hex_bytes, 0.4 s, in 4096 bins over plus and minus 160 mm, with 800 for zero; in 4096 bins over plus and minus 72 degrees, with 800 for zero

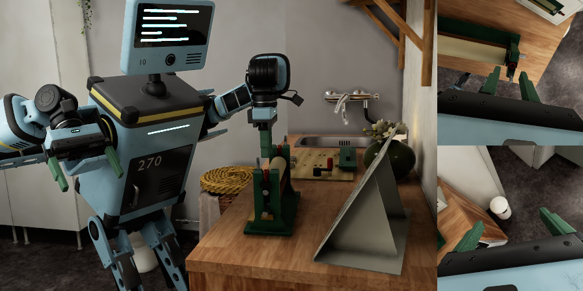R -275 241 870, 45 71 -54, -76 0 -65, 110. L 112 266 1130, 0 100 -1, -27 -1 -96, 38. Base. Camera 1381, -1 21 98, 100 6 0

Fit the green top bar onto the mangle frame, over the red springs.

8008008008008008000009303E57D27FF80291DA85800800800
